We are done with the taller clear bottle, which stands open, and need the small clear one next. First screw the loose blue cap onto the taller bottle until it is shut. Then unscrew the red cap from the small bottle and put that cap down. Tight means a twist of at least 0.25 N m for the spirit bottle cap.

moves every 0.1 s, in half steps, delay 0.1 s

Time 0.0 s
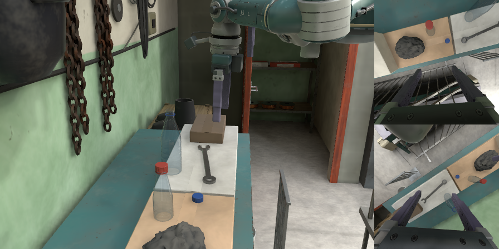C520 R539541518500600491427494432080e560492573 L518564448497600506530495595080e556505401

hold
R492506502496510505500 L498504504500486500500
R481514507490524511500 L496512512501464497500
R469522510482540516500 L490520522500438496500
R456528513472552519500 L487526529501416495500
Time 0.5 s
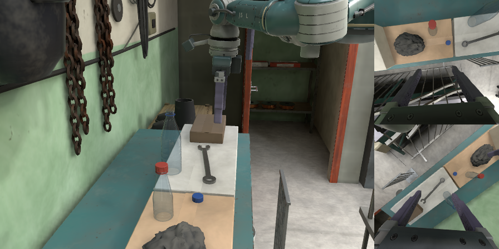C520 R536544519491599485418485445080e563495577 L517566450497600505506495600080e554507404

R446536519466560521500 L484532535501404495500
R437542524460562520500 L481538542500400496500
R433544525455562518500 L479542546500398496500
R431544526451560516500 L479542546500396496474
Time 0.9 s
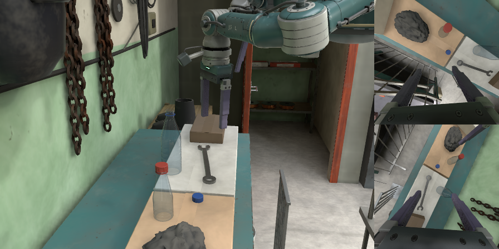C520 R523552523468589468407464492080e575504587 L513573458498600504440496580080e549513413

R432544527449556512500 L477542547500398496500
R432544527447552509500 L479542546500400496500
R434542526441550508500 L480542548499398498500
R435542528439548507500 L479540546499398498500
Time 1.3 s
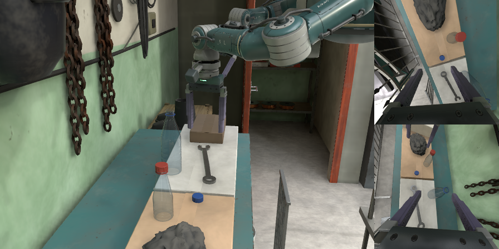C520 R510561529447571454416464541080e585513591 L509582468499600502402499519065e546519425

R445534524442542505500 L482534539499404498500
R457524517445532503500 L487526529497416499500
R466516514450528502500 L490520522497426499500
R470514516456524501500 L493516519499434498500
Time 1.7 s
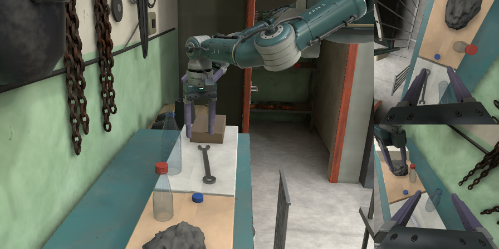C520 R500567533432549445431485571080e588520589 L506588475500600500409500458054e546523436

R475514513461520501500 L493514516500442500500
R485508509472514501500 L495508510498462501500
L498504504500484500500
R497498499
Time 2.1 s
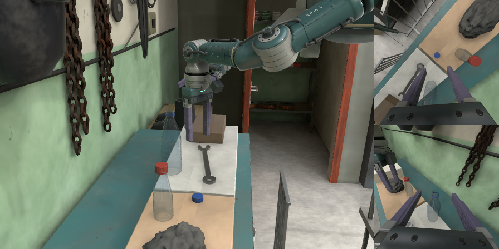C520 R497569535426537443439500579080e591528584 L505590477500600500425500434054e546524440

R499500498 L501500497500500500500
hold
hold
R500504500 L500504500
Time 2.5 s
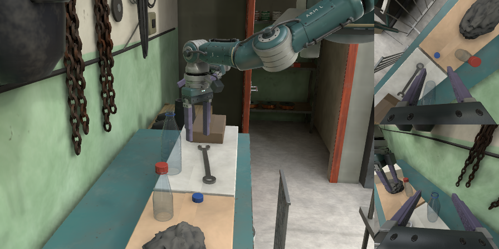C520 R497569535426537444439500579080e591528584 L505590477500600500425500433054e546524440

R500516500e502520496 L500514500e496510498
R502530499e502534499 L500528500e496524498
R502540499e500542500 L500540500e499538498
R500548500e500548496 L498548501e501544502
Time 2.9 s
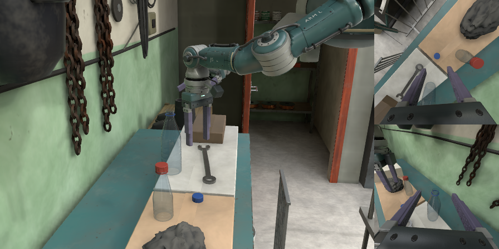C520 R497574535426537444439500579080e591534584 L505596477500600500425500433054e546528440

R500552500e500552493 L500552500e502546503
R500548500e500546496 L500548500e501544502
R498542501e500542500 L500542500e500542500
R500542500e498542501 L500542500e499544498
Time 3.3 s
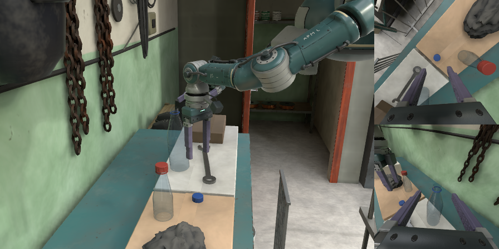C520 R497584535427537443439500579080e592544582 L505606477500600500425500434054e546538440

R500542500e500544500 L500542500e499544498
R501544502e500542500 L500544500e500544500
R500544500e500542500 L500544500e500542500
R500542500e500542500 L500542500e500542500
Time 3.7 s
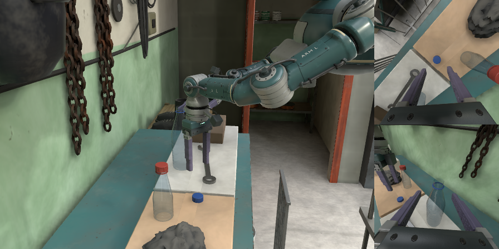C520 R497594535427538443439500579080e592553583 L505615477500600500425500434054e546547440

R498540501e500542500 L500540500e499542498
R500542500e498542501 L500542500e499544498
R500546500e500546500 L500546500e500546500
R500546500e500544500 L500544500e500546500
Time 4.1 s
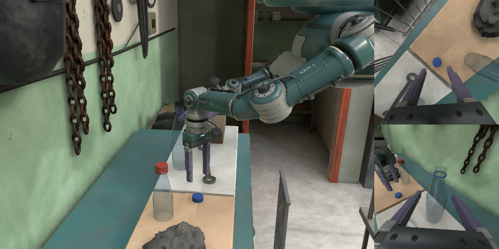C520 R497603535427537443439500579080e592562583 L505624477500600500425500433054e546556440

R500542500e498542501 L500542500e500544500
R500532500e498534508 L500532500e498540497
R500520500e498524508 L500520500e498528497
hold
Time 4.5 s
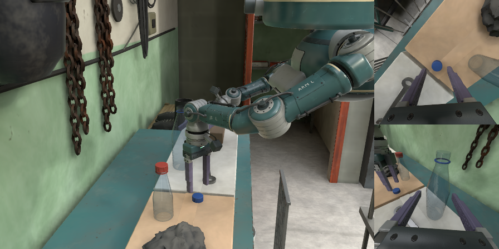C520 R497610535426537444439500579080e591570584 L505631477500600500425500434054e546564439

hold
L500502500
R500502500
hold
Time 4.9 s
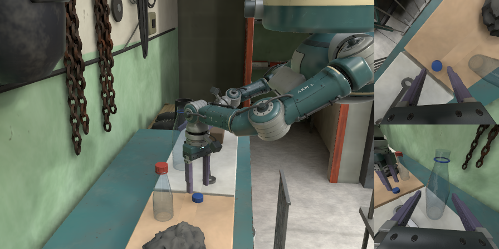C520 R497610535426537444439500579080e591570584 L505631477500600500425500434054e546564440

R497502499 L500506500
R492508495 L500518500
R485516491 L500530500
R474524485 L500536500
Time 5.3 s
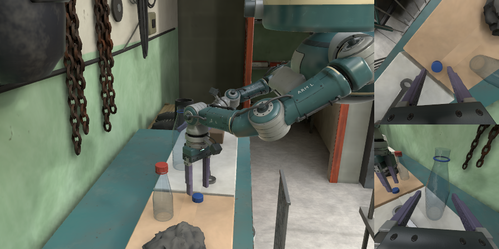C520 R495611534427537443439500579080e590571582 L505634477500600500425500433054e546565441

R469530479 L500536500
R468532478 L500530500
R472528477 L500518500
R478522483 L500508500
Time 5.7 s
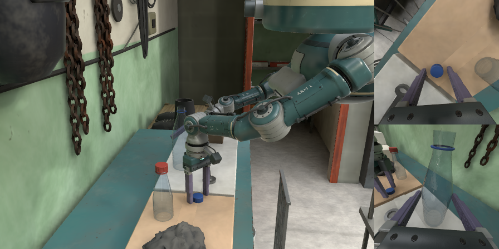C520 R489617529427537443439500579080e584576572 L505640477500600500425500433054e547566443

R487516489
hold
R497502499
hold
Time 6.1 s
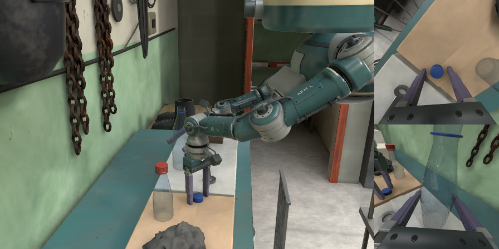C520 R487619528427537443439500579080e582577569 L505641477500600500425500434054e547566443

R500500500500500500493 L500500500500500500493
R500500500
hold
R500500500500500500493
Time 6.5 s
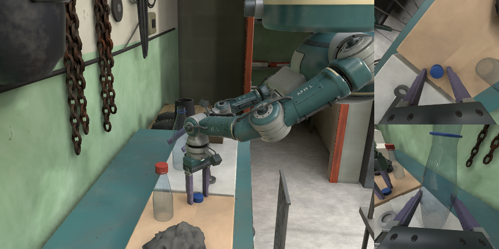C520 R487619528427537443439500579073e582577569 L505641477500600500425500434047e547566443

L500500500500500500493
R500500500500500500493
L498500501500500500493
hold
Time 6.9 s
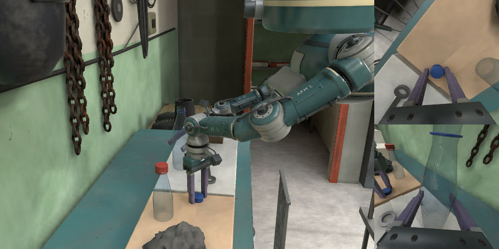C520 R487619528427537443439500579067e582577569 L505641477500600500425500434033e547566443

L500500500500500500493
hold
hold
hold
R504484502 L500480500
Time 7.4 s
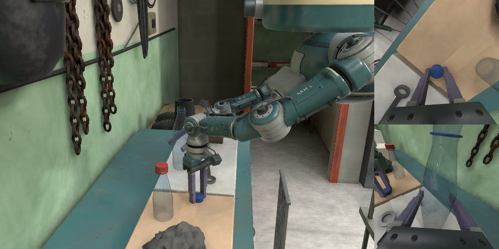C520 R487619528427537443439500579067e582577569 L505641477500600500425500434032e547566443

R512468504 L503460501500498500500
R534462510500504500500 L507438500500484500500
R554468512500506500500 L512428497500472500500
R553482510500506500500 L514436496500470500500
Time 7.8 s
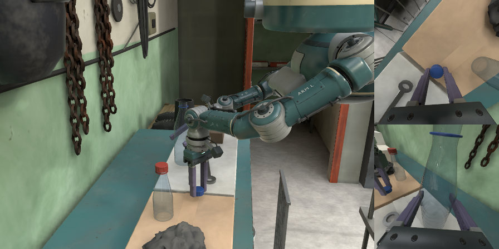C520 R492613529425538445441500581067e587571581 L506631477500600500430500428032e546565438

R539490499498504501500e500452542 L514454496499474498500
R532496499497504499500e483444534 L513464499499476498500
R532500506499506498500 L512464500500478500500
R533502508502506499500 L512464500500478500500
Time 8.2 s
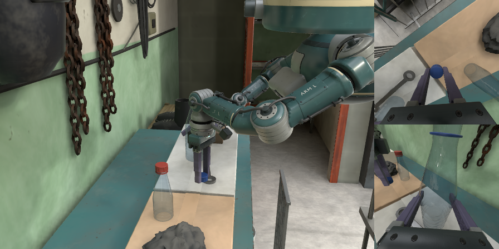C520 R500611531423537448444500583067e586560588 L509621476500600500445500416032e546564434

R534504502502506499500 L513462499499476498500
R546502483500510500500 L520438497499462498500e492480484
R560504461498514501500 L530410496500444500500e484464474
R555508436500516500500 L539392495500434500500e480448470
